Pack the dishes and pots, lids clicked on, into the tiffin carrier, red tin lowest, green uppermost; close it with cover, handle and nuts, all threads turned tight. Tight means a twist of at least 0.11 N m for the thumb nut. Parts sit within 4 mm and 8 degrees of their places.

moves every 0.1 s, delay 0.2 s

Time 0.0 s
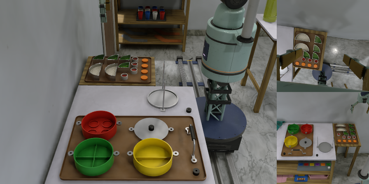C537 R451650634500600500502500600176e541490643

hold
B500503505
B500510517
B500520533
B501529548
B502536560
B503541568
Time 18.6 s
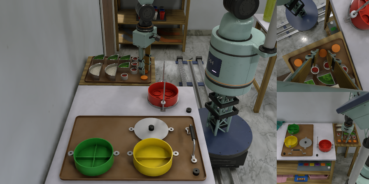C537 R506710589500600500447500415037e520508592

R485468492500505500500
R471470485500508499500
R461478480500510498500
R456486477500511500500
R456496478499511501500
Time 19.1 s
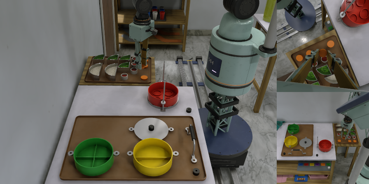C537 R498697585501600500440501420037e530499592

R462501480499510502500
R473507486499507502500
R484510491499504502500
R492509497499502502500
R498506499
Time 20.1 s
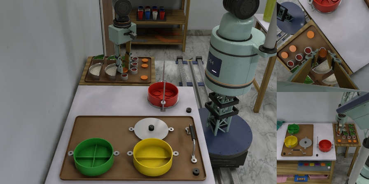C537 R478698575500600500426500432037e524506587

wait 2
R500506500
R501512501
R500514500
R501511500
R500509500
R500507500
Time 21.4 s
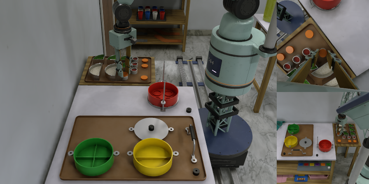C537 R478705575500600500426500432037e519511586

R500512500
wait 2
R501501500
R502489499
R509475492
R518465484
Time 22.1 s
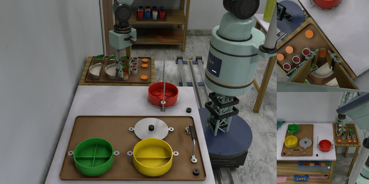C537 R478705575500600500426500432037e520510586

R527471475
R533480470500501499500
R535487467
R537487467
R537488466
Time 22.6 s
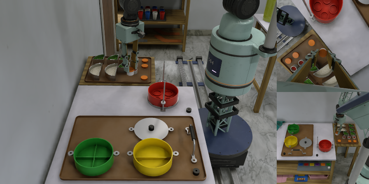C537 R490692564499600500426499433037e536497578

R537488466499501498500
R537490466
R536493467
R534498470
R529504474
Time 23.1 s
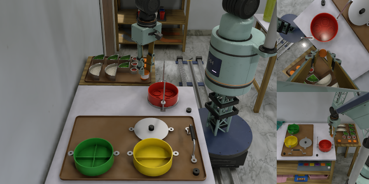C537 R508686548498600501425499434037e548492569

R520508482
R512511490
R505509496
R501506498
R500502500
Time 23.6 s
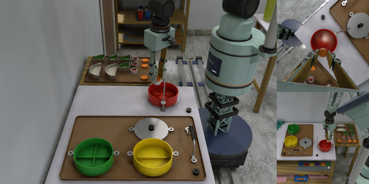C537 R521688536499600501425500434037e554492559

hold
hold
hold
hold
R500511500
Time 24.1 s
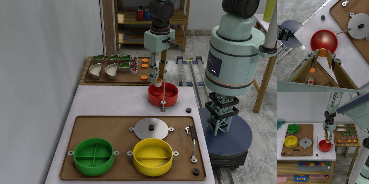C537 R521689536500600500425500434037e553493559

R500521500
R499527499500501500500
R500525500
R500520500
R500514500
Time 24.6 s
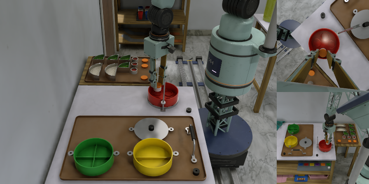C537 R521699536501600500424501434037e545501553

R501506500
R500502500
R500501500
hold
hold
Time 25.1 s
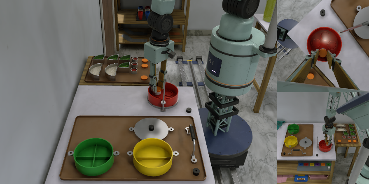C537 R521703536500600500425500434037e543503551

R500501500500500500510
R500501500500500500508
hold
hold
hold
hold
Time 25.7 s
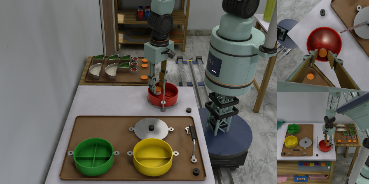C537 R521703536500600500425500434047e542504551

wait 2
R500489500
R499476500
R496462500500499500500
R490459501500498500500
R476468505500496500500
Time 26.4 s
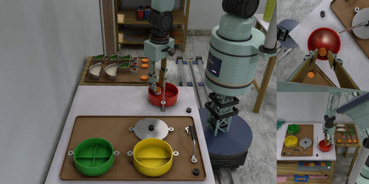C537 R521696536500600500425500434045e549497556

R462483509501494500500
R456496518501493499500
R463502529501492500500
R479508540500492501500
R496514545500492501500
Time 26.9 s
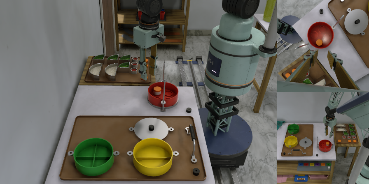C537 R507685540501600500430501428045e549493565

R508516548501492501500
R512517547501493501500
R510518542501494501500
R506520535501495501500
R502519523502496500500
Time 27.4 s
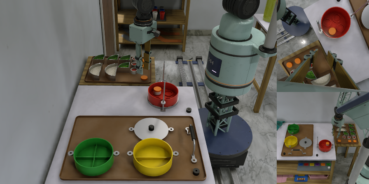C537 R505691562501600499441499419045e540495578

R500516513
R499510505502499500500
R499506502
hold
hold
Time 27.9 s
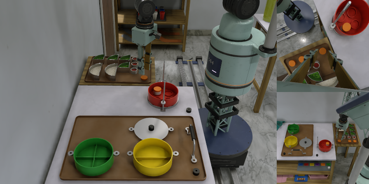C537 R505700573500600500446500416045e531500582

hold
hold
hold
R501512501
R501523501
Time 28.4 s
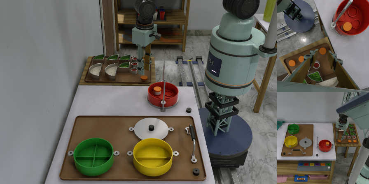C537 R505700573500600500446500416045e531501582

R500526501
R500518501
R500510500
hold
hold
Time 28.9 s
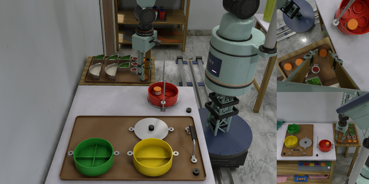C537 R506710574500600500446500416045e522509579

hold
hold
R500500500500500500483
hold
hold
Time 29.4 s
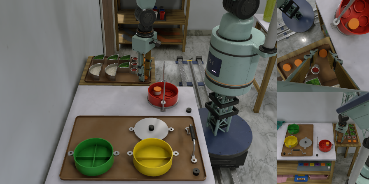C537 R506710574500600500446500416045e522509579

hold
hold
hold
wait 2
R499488502
R496476505500502500500
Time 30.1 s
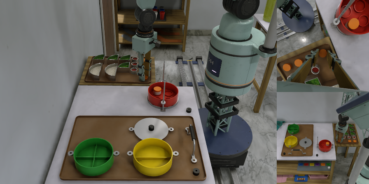C537 R506710574500600500446500416037e522509579

R488469515500507500500
R477473525500512499500
R472481531500514499500
R473489531500514500500
R480499524501510501500
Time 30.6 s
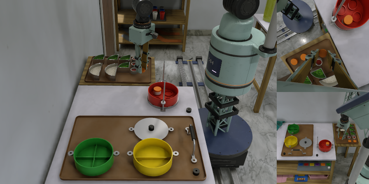C537 R499698581501600499436500423037e530500591

R488505515502506501500
R494507507502503501500
R498505502
hold
hold
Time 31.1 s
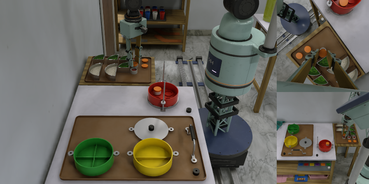C537 R491698590501600499426500432037e527501597

R500501500
hold
hold
hold
hold
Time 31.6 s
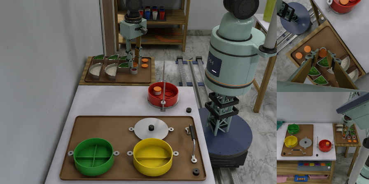C537 R491699590501600500426500432037e526502596

R500506499
R500511499
R499513499
R500511500
R500509500
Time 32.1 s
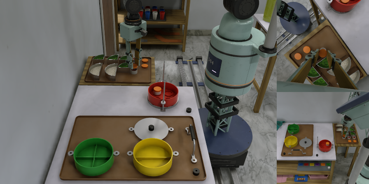C537 R491702590501600500426501432037e523504595

R500507500
R500505500
R500507500
R500509500
R500512500
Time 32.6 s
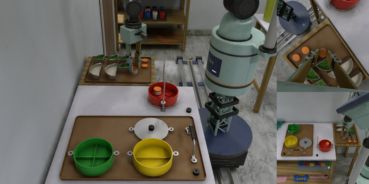C537 R491705590500600500426500432037e521507595

hold
hold
hold
R500500500
R502487498
R507473488
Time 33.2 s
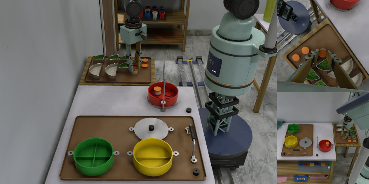C537 R491706590500600500426500432037e521507595

R513466475
R518473463
R520482456500501499500
R519487453
R518488451
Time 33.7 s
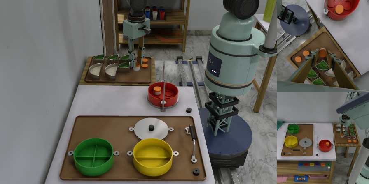C537 R497693578499600501426500433037e535496586

R518489451
R518490451498500499500
R519491452
R522493452
R525495453
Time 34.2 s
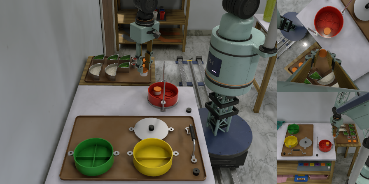C537 R506687555499600502426501433037e545493572

R528496454498501499500
R532497458
R536498462
R538502470
R536506479
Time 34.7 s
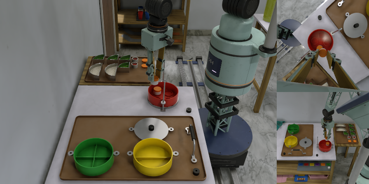C537 R521684529499600502425500434037e560491555

R526510487
R515511494
R506510498
R502506500
hold
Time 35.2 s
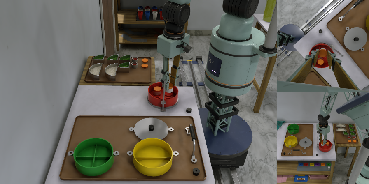C537 R534688520499600500425499434037e564492548

R500500500
hold
hold
hold
R500511500
R500521500
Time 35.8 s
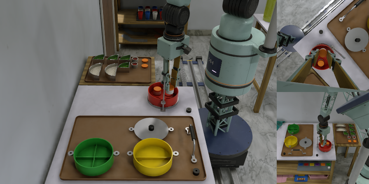C537 R535689520500600500425500434037e562493547

R499527499
R500525500
R500520500
R500514500
R501506501
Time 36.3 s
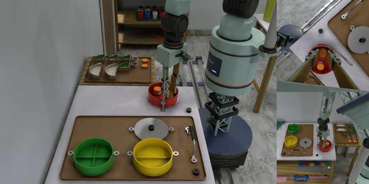C537 R535701520500600500425500434037e554502539

R500502500
hold
R500501500
hold
hold
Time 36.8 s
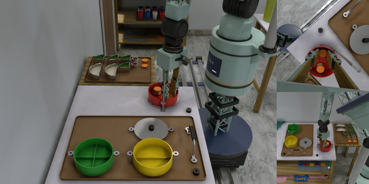C537 R535703520500600500425500434037e553503538

R500500500
hold
hold
hold
R500500500500500500510
R500500500500500500508
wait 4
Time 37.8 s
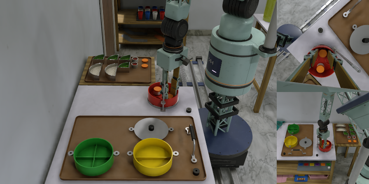C537 R535703520500600500425500434046e553503538

hold
hold
R500500499
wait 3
R500489501
R497476502500502500500
R484468504500509500500
R469471507500517500500
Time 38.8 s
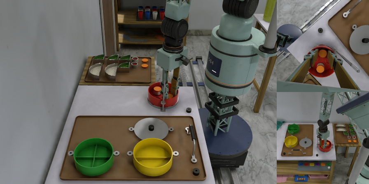C537 R535700520500600500425500434046e556499542

R460482517500523499500
R460492527500526499500
R465500538501528500500
R473501545501528501500
R482500550501528502500
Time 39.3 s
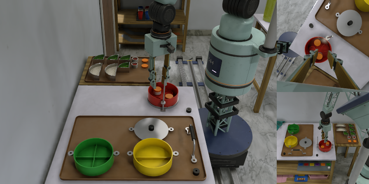C537 R518690529501600499406501466046e551495557

R488501553501529501500
R494501554502529501500
R496503554502528501500
R499504554502528500500
R500505554502528500500
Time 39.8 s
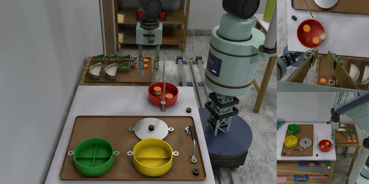C537 R510690556501600498402501518046e543493575

R500505554502528500500
R500505554503528500500
R499506554503528500500
R498507552502527500500
R496509548502525500500
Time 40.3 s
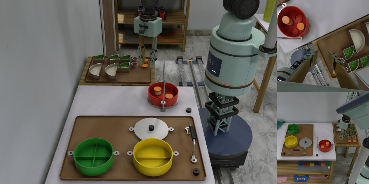C537 R510692584500600498423501564046e537493594

R494512540502521500500
R495514527502514500500
R497514516502508500500
R498510507
R499507502
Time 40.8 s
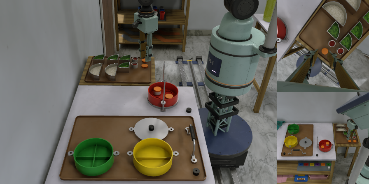C537 R507697604500600498451502587046e531497607

hold
hold
hold
hold
hold
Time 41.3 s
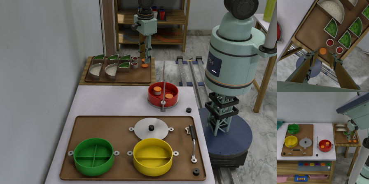C537 R507700605500600500454500589046e528499607

hold
hold
R501511501
R501522501
R500526500
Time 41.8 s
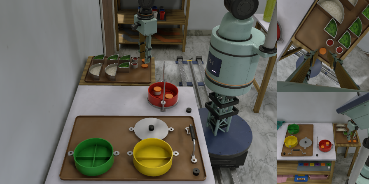C537 R507701606500600500454500589046e526501607

R500519500
R501510500
hold
hold
R500500500500500500482
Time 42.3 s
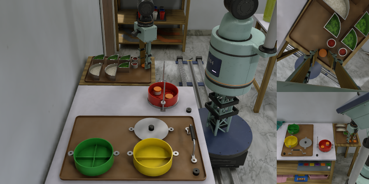C537 R507710606500600500454500589046e518508606

hold
hold
hold
hold
hold
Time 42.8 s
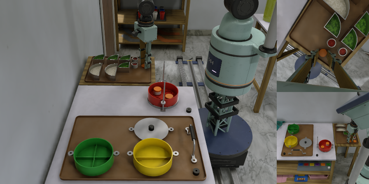C537 R507710606500600500454500589037e518508606

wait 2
R499489500
R496477500500498500500
R487470501500493500500
R476472501500488499500
R471480501500486499500
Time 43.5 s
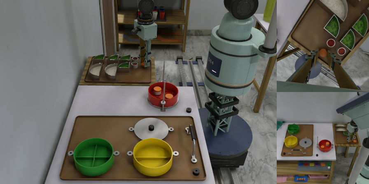C537 R506704606500600500452500588037e525501607

R472489501500487500500
R478500502500490501500
R486504501500493501500
R493505500
R498504500
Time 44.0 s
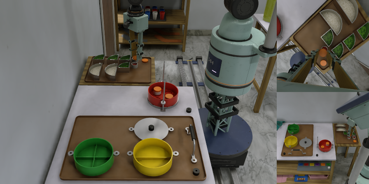C537 R493697606501600500434501575037e527500608

hold
hold
R500500500
hold
hold
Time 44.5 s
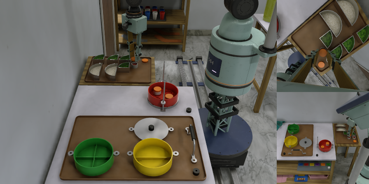C537 R492698606500600500433500574037e526501608

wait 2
R500506500
R501512500
R500514500
R501511500
R500508500
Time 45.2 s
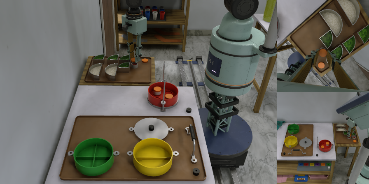C537 R492702606501600500433500574037e523504608

R500507500
R500506500
R500507500
R500510500
R500512500
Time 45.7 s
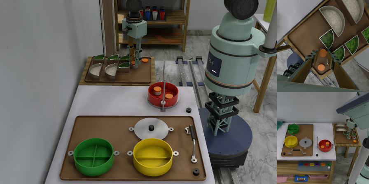C537 R492705606500600500433500574037e520506608

hold
hold
hold
R500498500
R501485498
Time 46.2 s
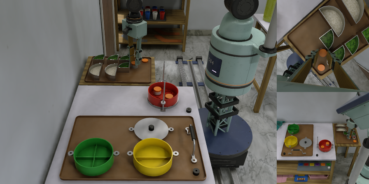C537 R492705606500600500433500574037e520506608

R506470488
R512462476
R516470462
R517482452
R515490447
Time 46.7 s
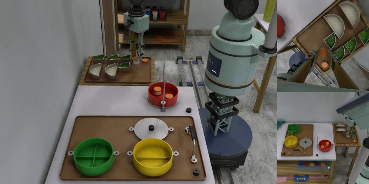C537 R496692597499600501433499574037e533495601

R514491446
R513491445
R514490445498501499500
R516490446
R518491447
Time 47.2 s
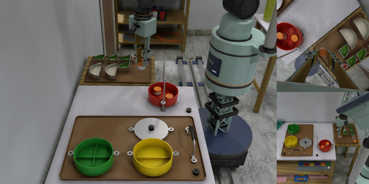C537 R504687569499600502433498574037e543492581

R523493449
R528496452
R536498457
R542500464498501499500
R545503475
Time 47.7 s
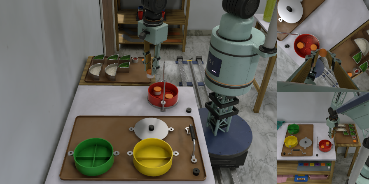C537 R517684543499600502434498575037e555489565

R543507485
R532511493
R519512497
R508510500
R503506501
